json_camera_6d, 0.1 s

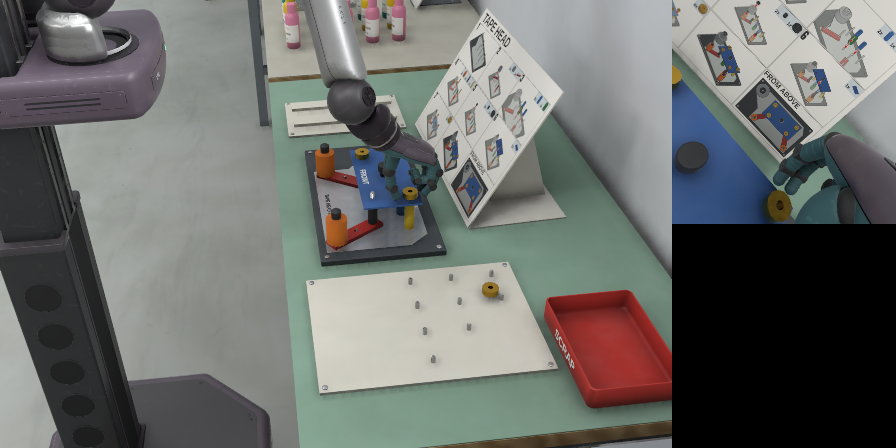R 132 -60 1393, 4 82 57, 93 -24 28, 38, tips 16 21 125, 23 74 126, 6 73 126, -10 40 66, -21 40 59. Base. Camera 845, -3 -82 -57
{"arm": {"position": [0.132, -0.060, 1.393], "rotation": [-0.369, -0.516, 0.773, 0.929, -0.240, 0.283], "gripper": 0.038, "thumb": [0.016, 0.021, 0.125], "index": [0.023, 0.074, 0.126], "middle": [0.006, 0.073, 0.126], "ring": [-0.010, 0.040, 0.066], "little": [-0.021, 0.040, 0.059]}, "base": [0.000, 0.000, 0.000]}

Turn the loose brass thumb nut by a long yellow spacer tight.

{"arm": {"position": [0.131, -0.061, 1.393], "rotation": [-0.440, -0.501, 0.746, 0.897, -0.280, 0.341], "gripper": 0.038, "thumb": [0.016, 0.020, 0.125], "index": [0.024, 0.074, 0.126], "middle": [0.006, 0.073, 0.126], "ring": [-0.010, 0.040, 0.066], "little": [-0.021, 0.040, 0.058]}, "base": [0.000, 0.000, 0.000]}
